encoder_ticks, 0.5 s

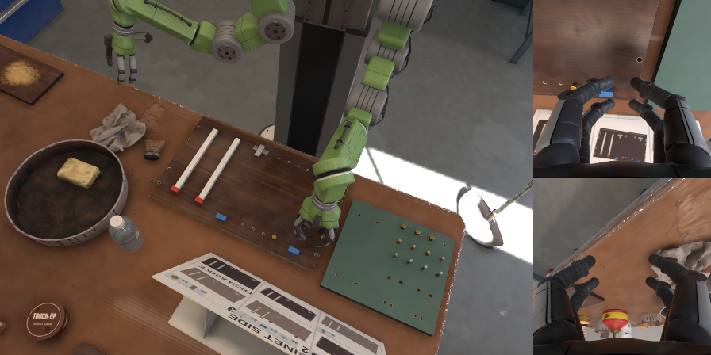R joints 78 -28 71 77 58 -129 -74, 216 -595 95, 24 -24 -94, 68 73 -1, 72, tips 18 -44 146, 18 44 146, -18 44 146, -18 -44 146. L joints -7 -5 66 53 46 -130 -40, 566 138 80, 18 -1 -98, 8 100 1, 21, tips 19 18 147, 18 -19 147, -18 -18 147, -18 18 146. Torso joints 650. Base. Camera 983 112 1064, -48 -12 -87, -30 95 3
2933,1731,2860,2921,2706,575,1205,72,18,-44,146,18,44,146,-18,44,146,-18,-44,146,1964,1994,2794,2652,2577,564,1588,21,19,18,147,18,-19,147,-18,-18,147,-18,18,146,650,0,0,2048

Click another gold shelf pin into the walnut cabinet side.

2932,1731,2859,2921,2706,576,1205,73,18,-44,146,18,44,146,-18,44,146,-18,-44,146,2130,1866,2879,2706,2576,540,1682,21,19,18,147,18,-19,147,-18,-19,147,-18,18,146,650,0,0,2048
